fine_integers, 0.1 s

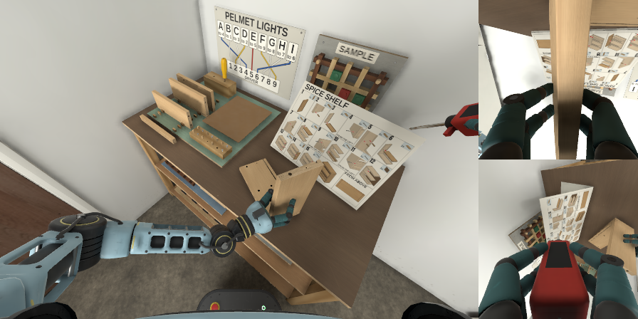R 365 -402 466, 64 0 -77, -59 64 -49, 29, tips 19 -22 129, 19 24 130, -19 26 130, -19 -24 130. L 382 -146 139, 49 -87 0, 87 49 -1, 10, tips 20 15 131, 19 -11 129, -19 -11 128, -19 16 131. Base. Head 0 52. Camera 129 -3 665, 61 0 -79, 0 -100 0
36472,-40249,46649,-10470,22486,-3804,2923,1893,-2181,12936,1857,2362,12987,-1857,2594,13022,-1857,-2450,13037,38157,-14625,13933,8162,14109,-8332,1028,1964,1508,13075,1857,-1140,12921,-1857,-1057,12844,-1857,1577,13077,0,0,0,5,9061

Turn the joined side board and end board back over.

36342,-40235,46769,-10464,22475,-3810,1450,1806,1553,10681,1857,-2850,8792,-1857,-2841,8800,-1857,2932,8729,37954,-14643,13337,7806,14137,-7787,0,1963,-1999,10869,1757,3496,7979,-1957,3435,8051,-1957,-3429,8075,6,-18,5,-22,9069
